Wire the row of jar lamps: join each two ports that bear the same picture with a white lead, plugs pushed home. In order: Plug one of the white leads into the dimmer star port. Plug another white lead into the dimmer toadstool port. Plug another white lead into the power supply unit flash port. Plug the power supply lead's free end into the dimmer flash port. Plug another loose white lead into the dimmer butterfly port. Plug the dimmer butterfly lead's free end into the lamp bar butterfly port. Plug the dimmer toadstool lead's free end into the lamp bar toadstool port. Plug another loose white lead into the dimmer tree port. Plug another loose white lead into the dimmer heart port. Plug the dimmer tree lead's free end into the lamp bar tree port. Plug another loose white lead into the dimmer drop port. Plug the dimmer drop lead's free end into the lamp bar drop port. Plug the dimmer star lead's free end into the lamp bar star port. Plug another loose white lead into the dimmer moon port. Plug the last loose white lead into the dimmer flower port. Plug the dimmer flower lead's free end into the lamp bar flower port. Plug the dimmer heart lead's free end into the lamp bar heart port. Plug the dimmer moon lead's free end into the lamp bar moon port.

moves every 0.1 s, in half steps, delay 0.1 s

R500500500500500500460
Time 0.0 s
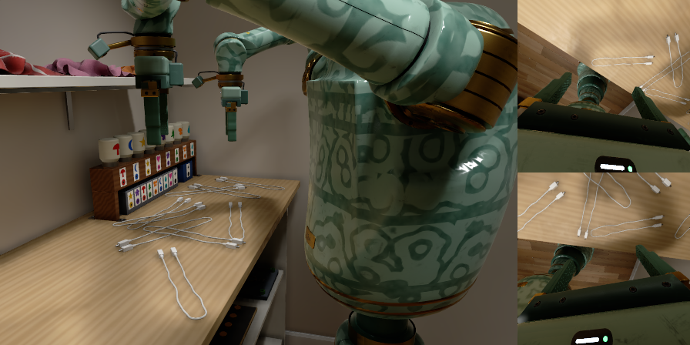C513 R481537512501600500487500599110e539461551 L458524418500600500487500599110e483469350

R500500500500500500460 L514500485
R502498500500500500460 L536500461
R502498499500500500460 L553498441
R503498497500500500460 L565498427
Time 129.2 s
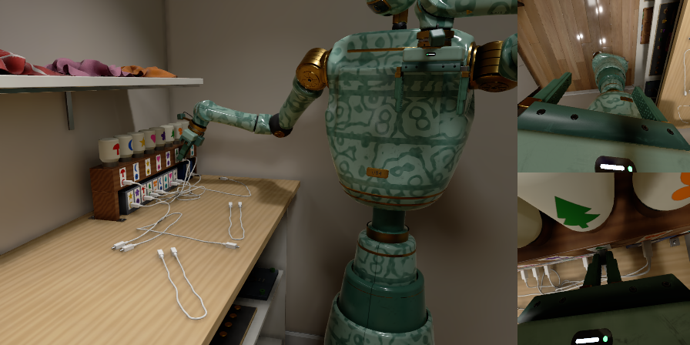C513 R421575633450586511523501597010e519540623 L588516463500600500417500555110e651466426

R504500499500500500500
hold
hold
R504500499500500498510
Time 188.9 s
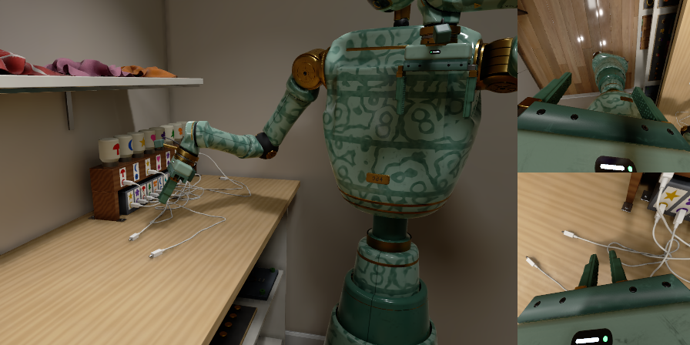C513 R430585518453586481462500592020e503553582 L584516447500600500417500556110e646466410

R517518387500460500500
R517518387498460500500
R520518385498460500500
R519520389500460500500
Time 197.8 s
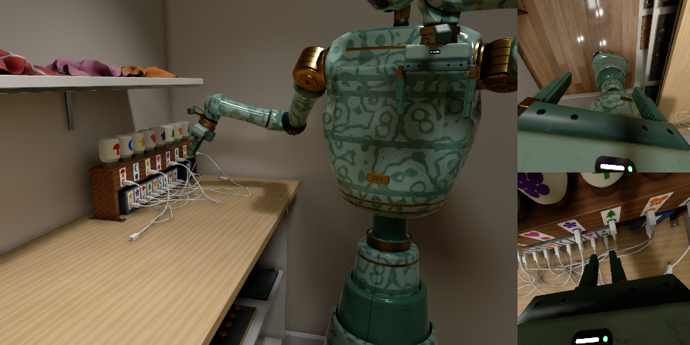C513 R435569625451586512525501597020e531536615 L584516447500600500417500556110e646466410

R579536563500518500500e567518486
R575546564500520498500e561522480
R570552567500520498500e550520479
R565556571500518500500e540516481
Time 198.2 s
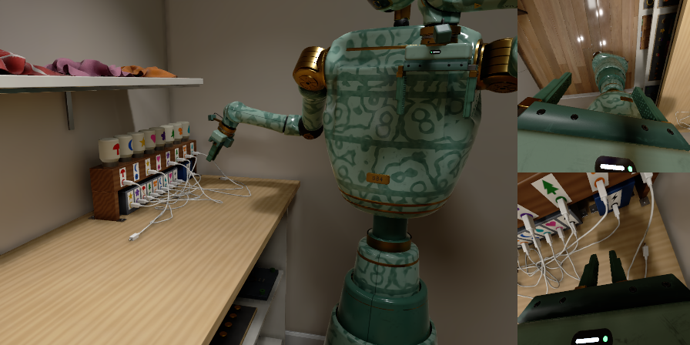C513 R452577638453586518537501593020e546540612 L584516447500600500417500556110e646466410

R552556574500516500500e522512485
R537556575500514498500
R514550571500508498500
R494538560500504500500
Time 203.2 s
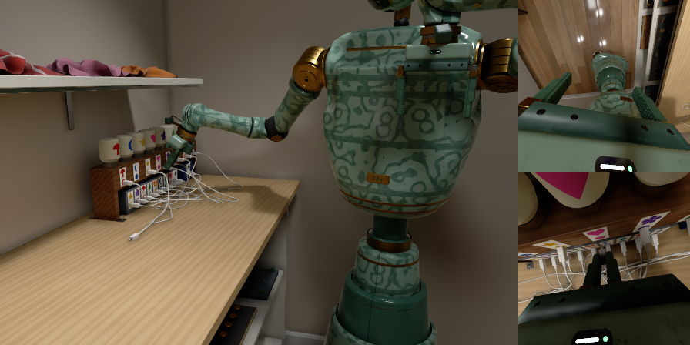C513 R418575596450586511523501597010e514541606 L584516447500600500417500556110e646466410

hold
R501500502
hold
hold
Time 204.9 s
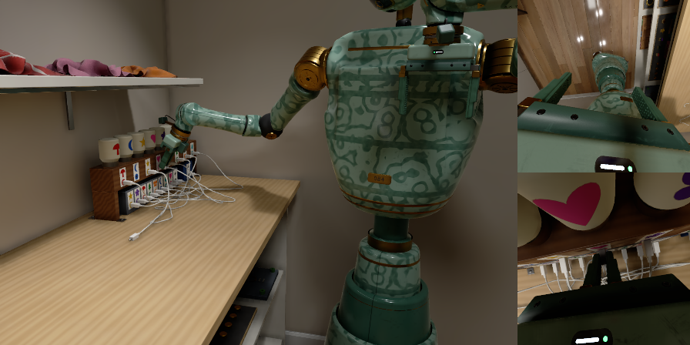C513 R413575597451586511523500597010e509539605 L585516447499600500417499556110e647466410

R504500499500500502500
hold
R502500499500500500500
hold
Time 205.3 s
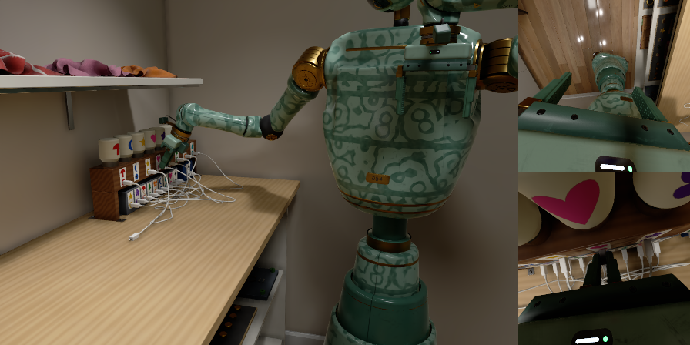C513 R413575597450586511523500597010e510540605 L584516447500600500417500556110e646466410

hold
R502500499500500500510
hold
hold
hold
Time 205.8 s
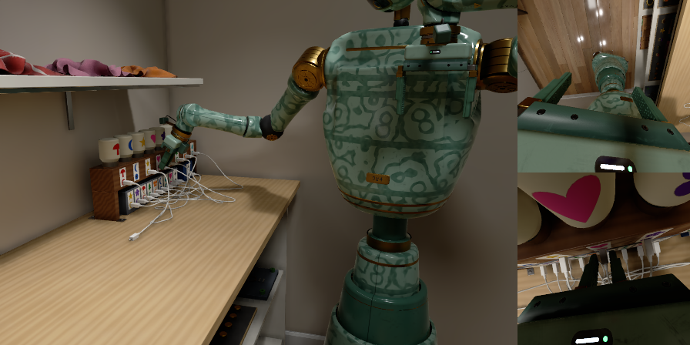C513 R413575596450586512523500597020e510540605 L584516447500600500417500556110e646466410

R502496500
R513476499
R525460492500498500500
R533472473500488500500
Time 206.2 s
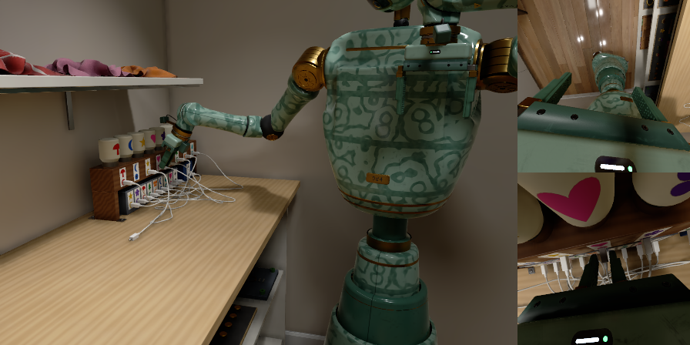C513 R414573596450586512523500597020e511540606 L584516447500600500417500556110e646466410

R539496452500478498500
R550508430500470498500
R555508410500464500500e535518498
R539504398500462500500
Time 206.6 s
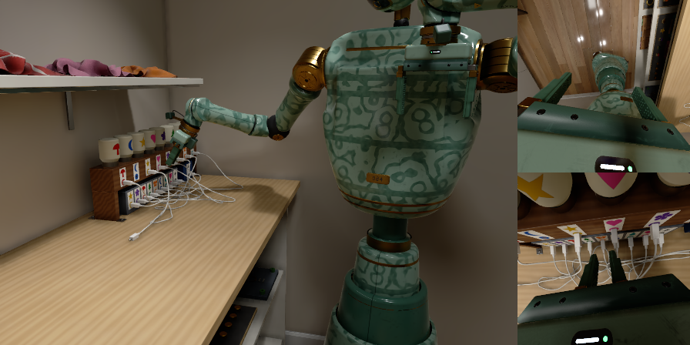C513 R423570586449586505509500600020e517541608 L584516447500600500417500556110e646466410

R518500391499462498500
R500502397499462498500
R493506404498460500500
R490510405498460500500
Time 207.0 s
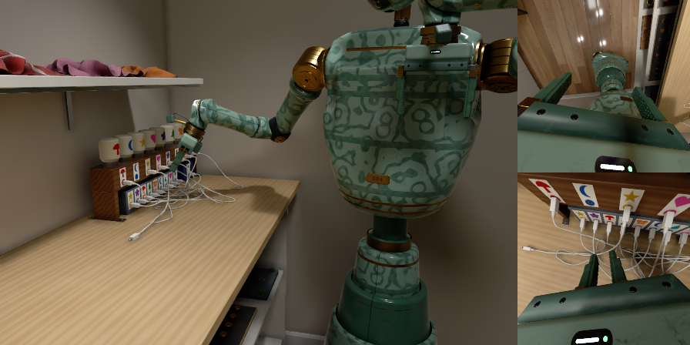C513 R428571565450586491481500598020e515542606 L584516447500600500417500556110e646466410

R492514407500462500500
R494518408500464500500
R495520410498464500500e460504470
R493524410498462500500e460504463
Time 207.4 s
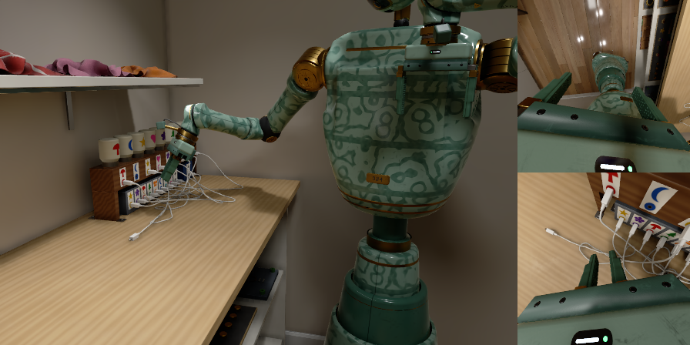C513 R426575542456586476451499587020e504542600 L584516447500600500417500556110e646466410

R491526411498464500500e456502460
R486530412500464500500e453502456
R483532416500464500500e455504450
R479534417498462500500e456504444
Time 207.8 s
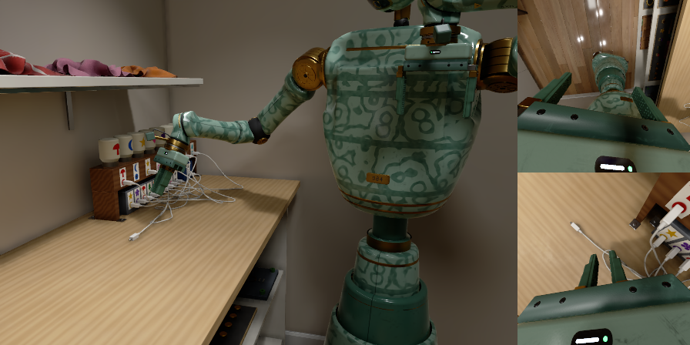C513 R424581525463587466432500573020e497542593 L584516447500600500417500556110e646466410

R478534421498462500500e458504436
R477534424500462500500e461506431
R478534429500462500500
R480532439500466500500
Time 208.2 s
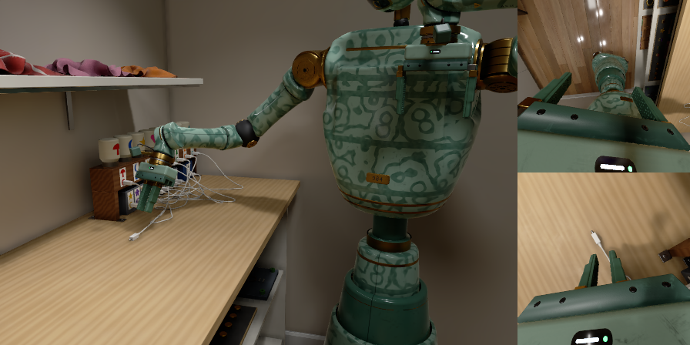C513 R419589506476587457413500549020e486543576 L584516447500600500417500556110e646466410

R483524451500470500500
R490512473498482500500
hold
R500500500500500502500
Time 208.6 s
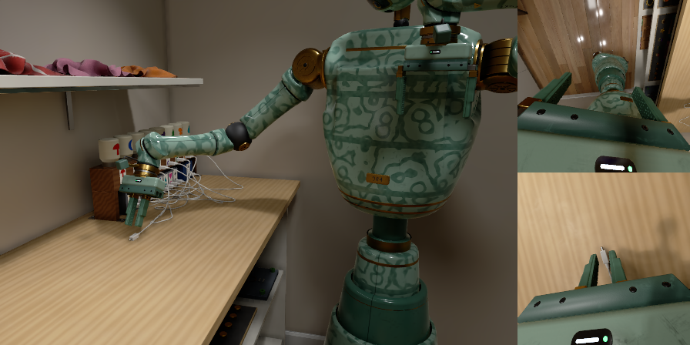C513 R416593498485587453405501533020e483543567 L584516447500600500417500556110e646466410

hold
hold
R504512501500492500500
R506526501500484500500
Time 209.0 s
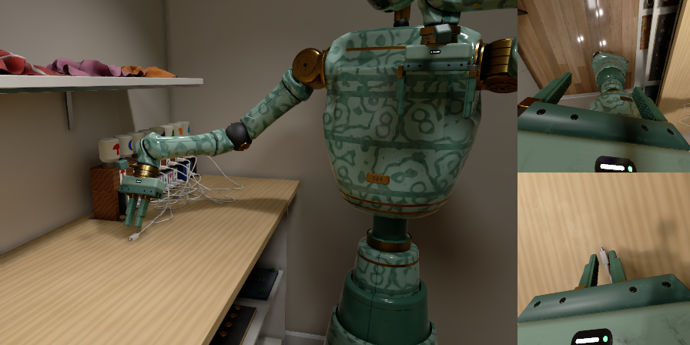C513 R416594498484587453405500532020e483543567 L584516447500600500417500556110e646466410

R504528499500488500500
R502524499
R502518500
R500512502
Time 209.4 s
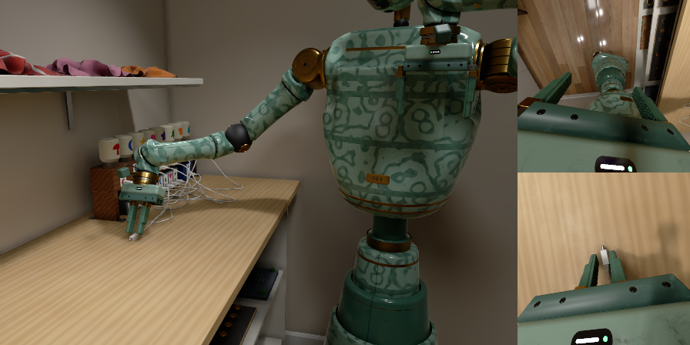C513 R417599498488587452403500525020e483544565 L584516447500600500417500556110e646466410

hold
hold
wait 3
R502498500
hold
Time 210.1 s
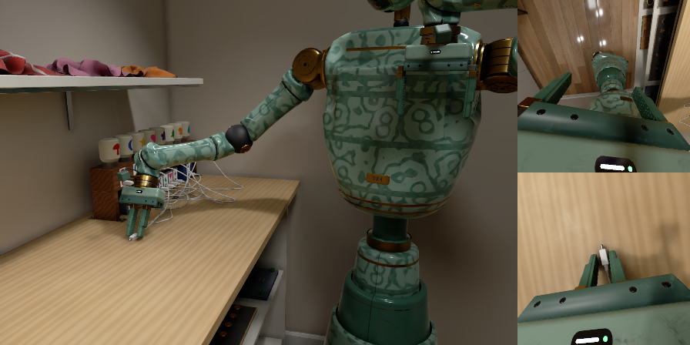C513 R417601498488587452403500525020e483545565 L584516447500600500417500556110e646466410

hold
hold
R500498500500500500479
hold
hold
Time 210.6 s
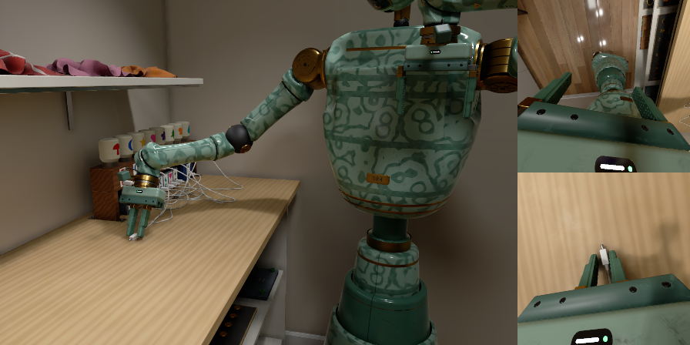C513 R417601498488587452403500525015e483545565 L584516447500600500417500556110e646466410

hold
R502488500
R502470500
R502456507500508500500
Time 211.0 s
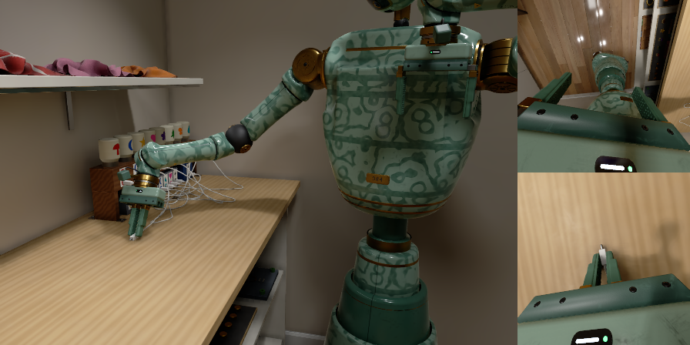C513 R417600498488587452403500525010e483544565 L584516447500600500417500556110e646466410

R506454518500520500500
R511454530498530500500
R514454536498536500500
R512458542500538500500e519492550
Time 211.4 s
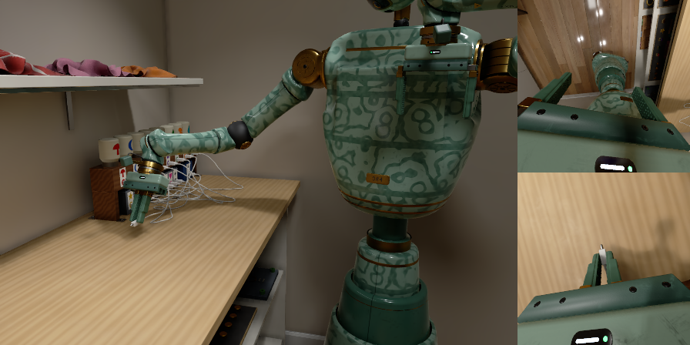C513 R419589502479586454409500541010e485542577 L584516447500600500417500556110e646466410

R511460546500538498500e520494546
R511460548500540498500
R510462552500540500500
R510464554500538500500
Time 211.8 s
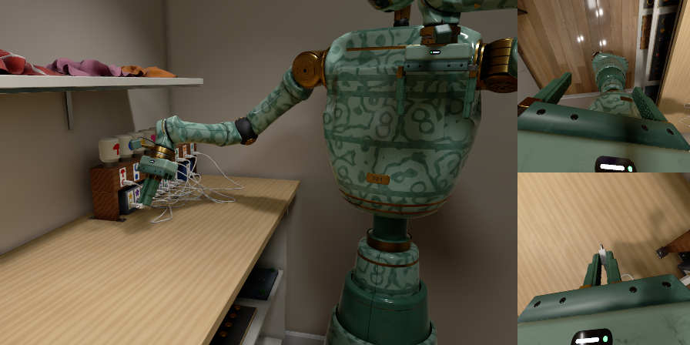C513 R421581511469587461422501563010e488540585 L584516447500600500417500556110e646466410

R509466556500536500500
R509468558500538500500
R510472560500538500500
R512476561500538500500
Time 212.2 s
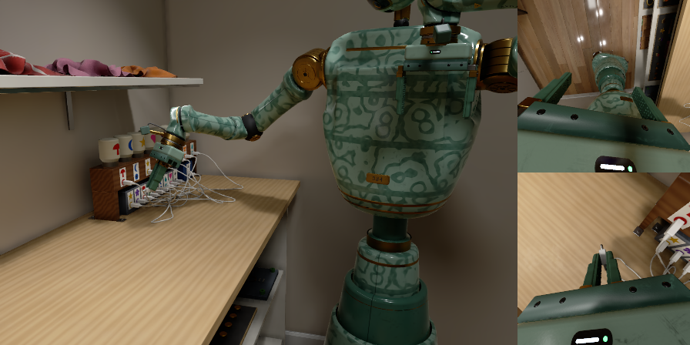C513 R423574523459586471443501582010e493538593 L584516447500600500417500556110e646466410

R512478563500540500500e526506519
R507486564500540500500e525508514
R500496566502540499500e522508512
R486506565502540499500
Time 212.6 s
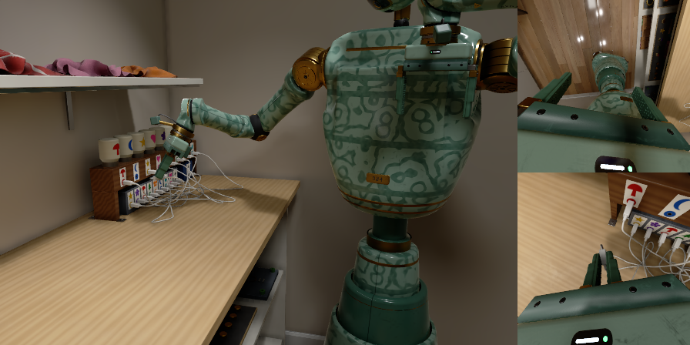C513 R425569536452586483469501595010e498539598 L584516447500600500417500556110e646466410

R471516561500538500500
R457522557500538500500
R447520557502540500500
R446514553501538502500
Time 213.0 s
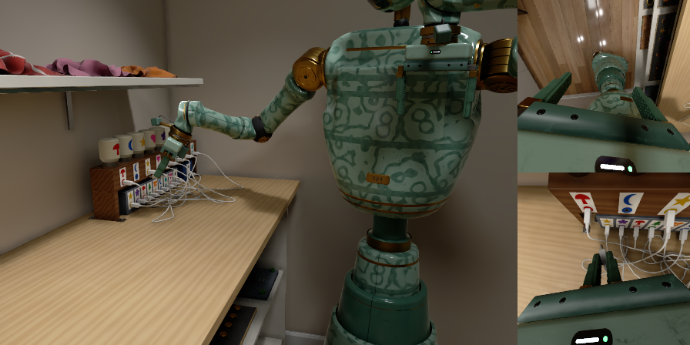C513 R420572549450586498498501600010e500541597 L584516447500600500417500556110e646466410

R452512546501534502500
R468506531500524500500
R486502515500510500500
hold
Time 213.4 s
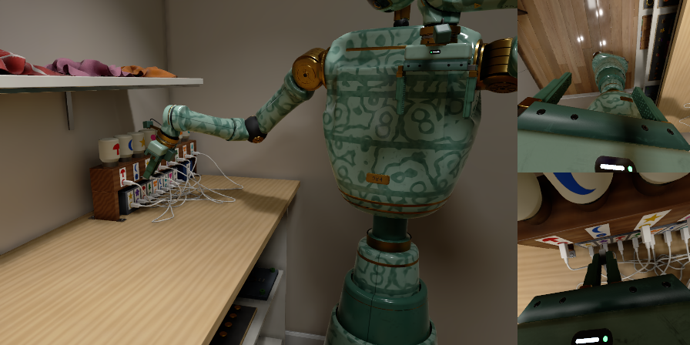C513 R409575559451586511522500598010e495540593 L584516447500600500417500556110e646466410

hold
hold
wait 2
R500500498
hold
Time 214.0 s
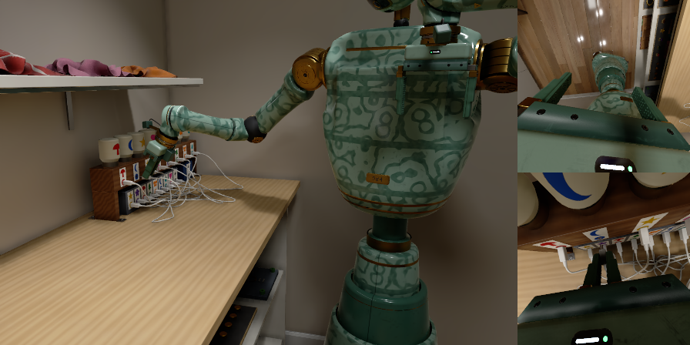C513 R409575559450586511523500597010e495540593 L584516447500600500417500556110e646466410

hold
hold
R491498502
R485498504500502502500
R483498504
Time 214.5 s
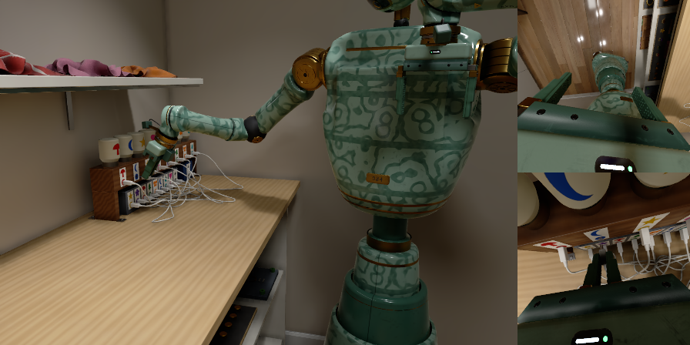C513 R408575559450586511523500597010e494540593 L584516447500600500417500556110e646466410

R485500504
R485498504
R483498504
R476500505
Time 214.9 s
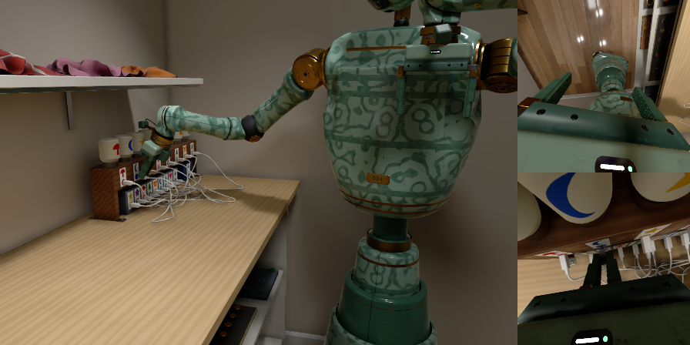C513 R405575560450586512523501597010e493539592 L584516447500600500417500556110e646466410

R471500507501500504500
R476500506
R480500505
R491500502
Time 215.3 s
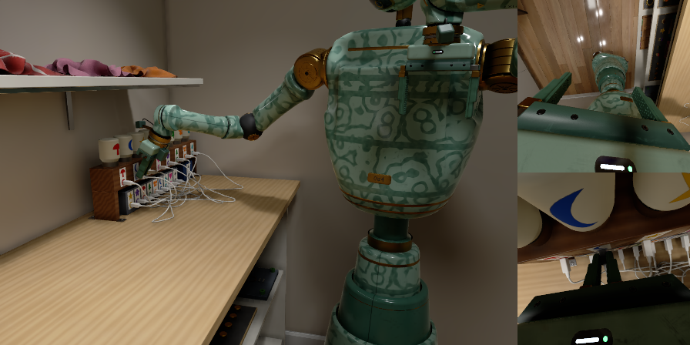C513 R404575560452587511523500597010e491538591 L585516447499600500417499556110e647466410

R500500500501500506500
R502500499
hold
R502500500500500500500
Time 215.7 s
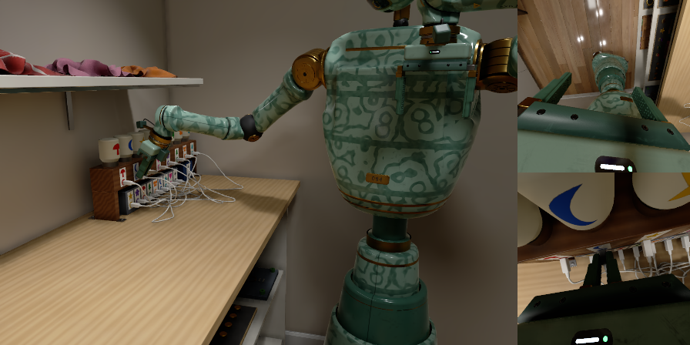C513 R404575560450586512523500597010e492539592 L584516447500600500417500556110e646466410

hold
hold
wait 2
R502500499500500500510
hold
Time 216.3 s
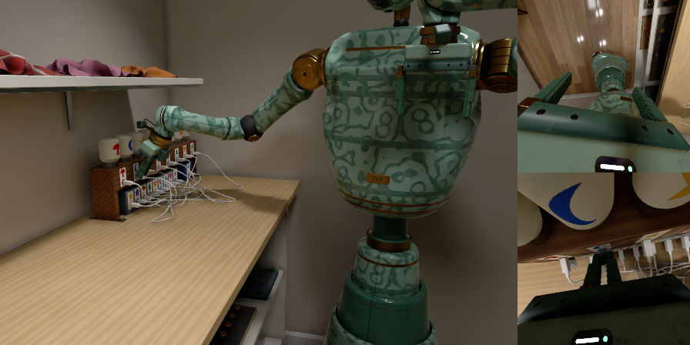C513 R404575560450586512523500597019e492539592 L584516447500600500417500556110e646466410

R502498500
hold
R506486499
R517464496
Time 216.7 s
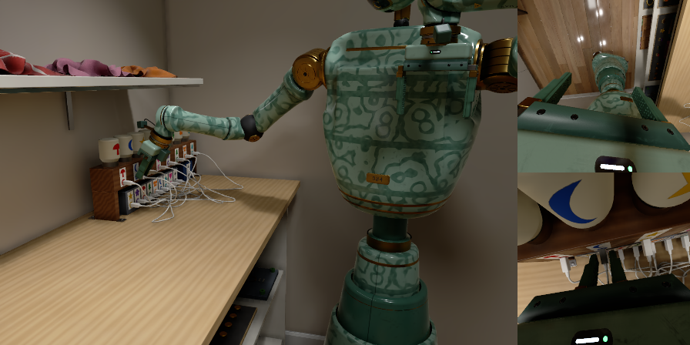C513 R404574560450586512523500597020e493539592 L584516447500600500417500556110e646466410

R544466488
R579492480500502500500
R588508462500502498500
R571502435e511518488
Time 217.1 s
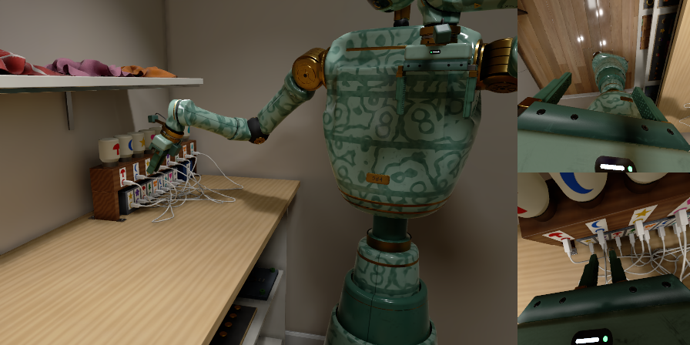C513 R416570557450586512524500597020e497541594 L584516447500600500417500556110e646466410

R547490419e484508473
R526480420e466500463
R510472433499498498500
R503470447
